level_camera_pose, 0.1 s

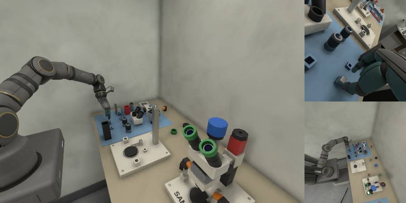R -264 446 727, 0 100 1, 45 0 -89, 15, tips 13 20 104, 13 59 105, 6 36 62. Base. Camera 1284, 0 44 90, 100 1 0
R434612432500600501545500411015t500500500i500500500m500500500 B500500500

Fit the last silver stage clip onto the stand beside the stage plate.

R434615432500600501546500411015
